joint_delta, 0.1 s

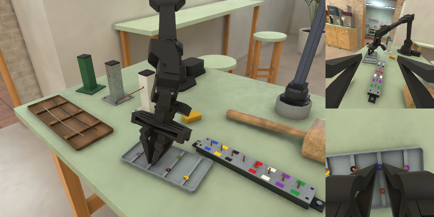R joints 42 29 91 164 -48 43, 463 -164 17, 31 0 -95, 14 -99 5, 11. L joints 16 -5 141 106 69 49, 327 202 204, 17 -98 -7, -98 -17 11, 66. Camera 758 180 419, -61 -62 -50, -69 72 -5

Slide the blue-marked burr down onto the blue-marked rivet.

R500486500503489497490
